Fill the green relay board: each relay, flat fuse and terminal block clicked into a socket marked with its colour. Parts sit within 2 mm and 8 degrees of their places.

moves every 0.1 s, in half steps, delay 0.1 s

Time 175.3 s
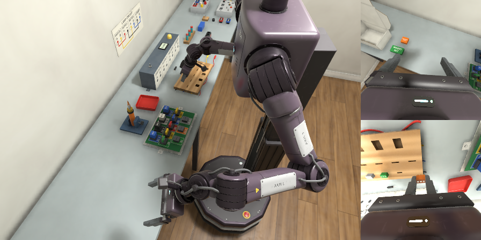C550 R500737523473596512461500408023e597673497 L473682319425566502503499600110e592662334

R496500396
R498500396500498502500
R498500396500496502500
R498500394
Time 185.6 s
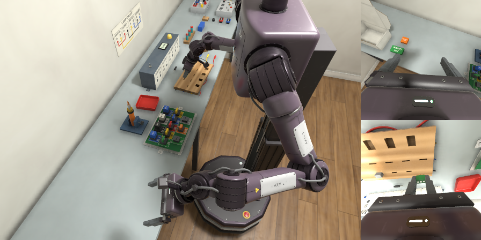C550 R503738533472595512461501408023e598672500 L473682319425566502503499600110e592662334

R490500398498496502500
R488500399
R490500398500498500500
R490500398500498500500
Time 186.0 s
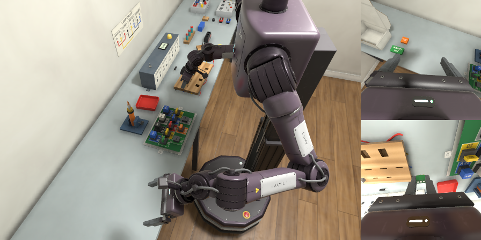C550 R500738509472595511463500407023e603670500 L473682319425566502503499600110e592662334

R488500399
R490500398498498500500
R490500398498496500500
R490500396
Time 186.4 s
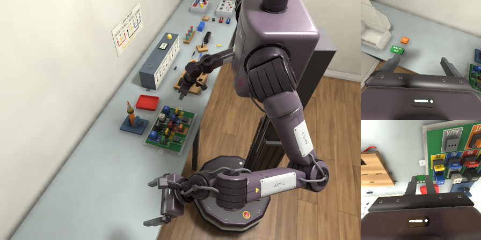C550 R497738487472595511464500407023e597668512 L473682319425566502503499600110e592662334

R492500396500498500500
R492500396
R492500398498496500500
R492500396498496500500
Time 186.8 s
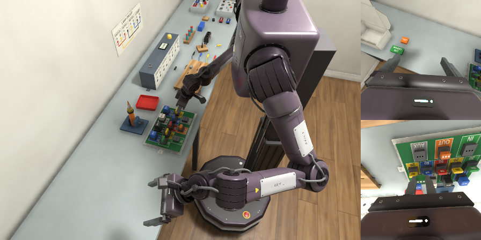C550 R494738464471595511465500406023e578672518 L473682319425566502503499600110e592662334

R492502396
R492506398500498500500
R493516402
R494526414498498500500
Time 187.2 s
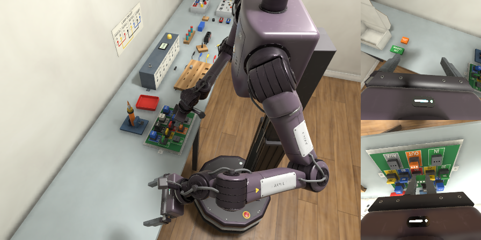C550 R492739441471595511467501406023e560676510 L473682319425566502503499600110e592662334

R497532444
R500532476
R502526496
R502518502
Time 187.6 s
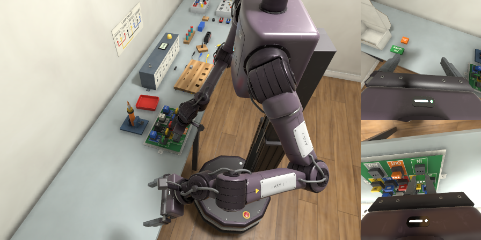C550 R490746430471595510467500406023e554678499 L473682319425566502503499600110e592662334

hold
hold
hold
R502500502
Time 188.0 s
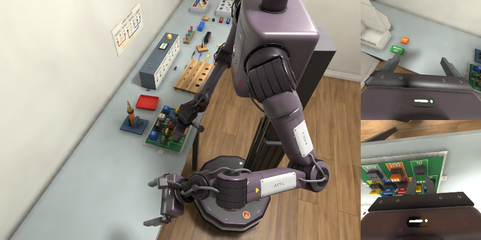C550 R490748430471595510467500406023e555678498 L473682319425566502503499600110e592662334

hold
hold
R502502504
R502506502
R502508502
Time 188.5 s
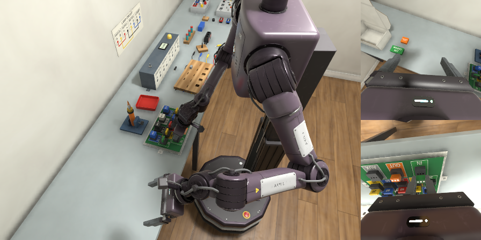C550 R490749430471595510467500405023e555678499 L473682319425566502503499600110e592662334

R502514502e498500498
R502520502e498500496
R502522502500500498500e501502492
R502524502
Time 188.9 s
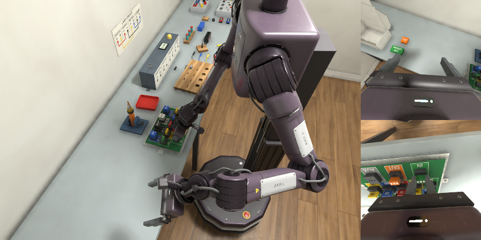C550 R490751430471595510467500406023e554678498 L473682319425566502503499600110e592662334

R502526502
R502524502
R502514502
R502504502
